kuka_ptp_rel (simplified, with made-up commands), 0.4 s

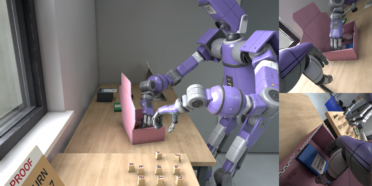R joints 67 13 -49 69 61 -60 -61, 579 18 51, 30 -2 -95, 6 100 0, 72, tips 15 3 125, 21 91 125, 4 90 126, -13 90 121. L joints 64 47 -38 83 88 -63 -43, 560 218 143, 8 -13 -99, -53 84 -15, 32, tips 15 -23 125, 21 -70 126, 4 -70 125, -12 -71 122. Torso joints 470. Base. Camera 945 968 569, -32 -90 -31, -95 33 2

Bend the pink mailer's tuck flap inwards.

R: PTP_REL {A1 5.65, A2 2.44, A3 0.30, A4 8.10, A5 1.56, A6 -7.58, A7 7.98}
R: GRIP(71.7)
L: PTP_REL {A1 -0.02, A2 -0.04, A3 -0.02, A4 -0.09, A5 0.00, A6 0.01, A7 -0.05}
